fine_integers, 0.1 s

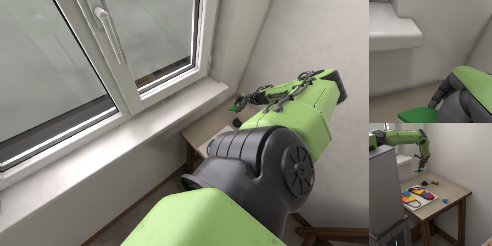R 241 -685 140, 19 28 -94, 61 -78 -11, 22, tips 15 20 124, 15 71 125, 7 43 71, -10 40 63. Base. Head -49 56. Camera 97 -55 810, 37 -43 -82, -75 -66 0
24100,-68460,14050,-27569,-9195,-4068,2237,1532,2006,12401,1514,7141,12501,654,4344,7116,-991,4017,6328,0,0,0,-8506,9687

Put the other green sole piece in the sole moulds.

22255,-64562,10363,-28115,-7353,-3833,1900,1542,2180,12362,1525,6948,12468,650,4344,7107,-993,4018,6318,1,-1,2,-8502,9687
